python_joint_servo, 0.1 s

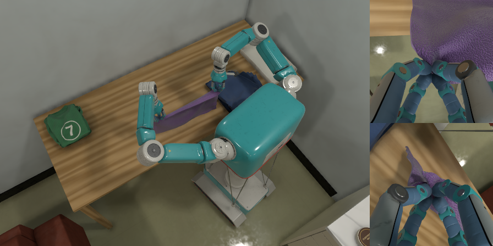R joints 109 36 -62 105 122 -90 10, 304 -1 1056, -17 14 -98, 6 99 13, 5, tips 0 -8 123, 10 0 123, 0 10 123, -7 0 123. L joints 114 85 -89 105 -55 104 -12, 376 345 1058, -20 -2 -98, 54 -83 -10, 3, tips 0 9 122, 8 0 123, 0 -7 122, -8 0 121. Torso joints 353. Base. Camera -245 728 2351, 35 -32 -88, -67 -74 0
right.servo_j([1.907, 0.627, -1.079, 1.831, 2.128, -1.579, 0.176])
right.gripper.move(0.005)
right.move_thumb(0.000, -0.008, 0.123)
right.move_index(0.010, 0.000, 0.123)
right.move_middle(0.000, 0.010, 0.123)
right.move_ring(-0.007, 0.000, 0.123)
left.servo_j([1.990, 1.492, -1.548, 1.840, -0.960, 1.811, -0.209])
left.gripper.move(0.003)
left.move_thumb(0.000, 0.009, 0.122)
left.move_index(0.008, 0.000, 0.123)
left.move_middle(0.000, -0.007, 0.122)
left.move_ring(-0.008, 0.000, 0.121)
torso.move(0.353)
base.move(0.000, 0.000, 0.000)

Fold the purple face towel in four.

right.servo_j([1.902, 0.629, -1.081, 1.827, 2.126, -1.583, 0.167])
right.gripper.move(0.000)
right.move_thumb(0.000, 0.023, 0.095)
right.move_index(-0.032, 0.000, 0.077)
right.move_middle(0.000, -0.031, 0.079)
right.move_ring(0.034, 0.000, 0.076)
left.servo_j([1.984, 1.486, -1.551, 1.832, -0.967, 1.807, -0.212])
left.gripper.move(0.000)
left.move_thumb(0.000, -0.022, 0.094)
left.move_index(-0.032, 0.000, 0.078)
left.move_middle(0.000, 0.031, 0.079)
left.move_ring(0.029, 0.000, 0.081)
